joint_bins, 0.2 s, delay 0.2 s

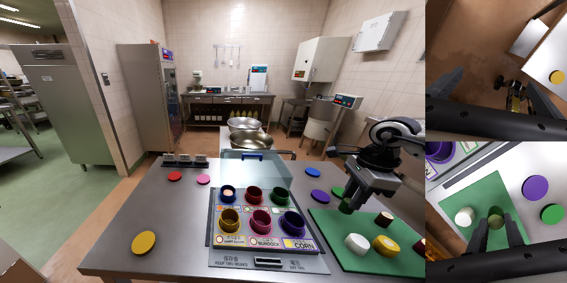R joints 82 80 -75 104 -90 97 -44, 390 -417 104, 1 0 -100, 93 -38 0, 28. L joints 104 94 -73 118 -81 112 41, 307 428 219, 14 4 -99, 26 -96 -1, 110. Torso joints 378. Base. Camera 131 -6 432, 89 -6 -45, -7 -100 0

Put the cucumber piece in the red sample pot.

128 104 129 127 127 130 151 61 128 128 128 128 128 127 128 255 129 128 128 128
